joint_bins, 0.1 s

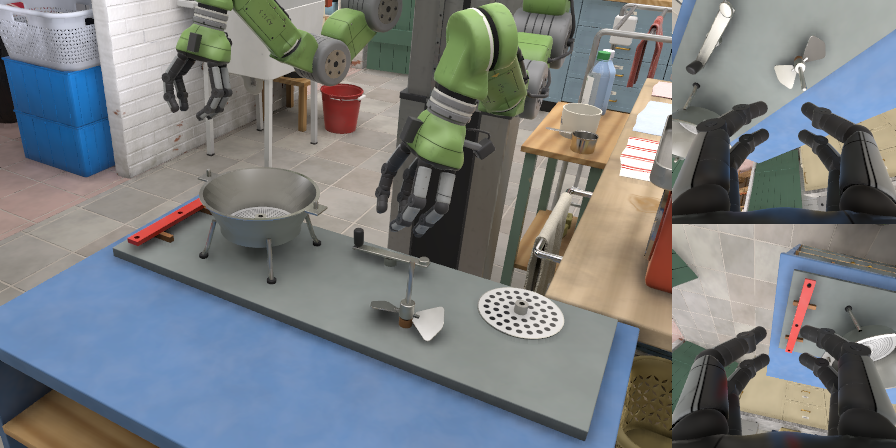R joints 19 -17 61 93 76 -165 -45, 467 -328 213, 29 -9 -95, -18 97 -15, 37, tips 18 -27 147, 18 26 147, -18 26 147, -18 -26 147. L joints 2 6 55 61 143 138 -2, 600 154 188, 23 -24 -94, 70 71 -1, 37, tips 19 27 147, 18 -26 147, -18 -26 147, -18 26 147. Torso joints 790. Base. Camera 1320 433 595, -77 -41 -48, -49 87 4

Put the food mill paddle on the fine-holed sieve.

128 128 128 128 128 128 128 75 128 128 128 128 128 128 128 128 128 128 128 128 132 129 125 127 131 124 125 75 128 128 128 128 128 128 128 128 128 128 128 128 128 128 128 128
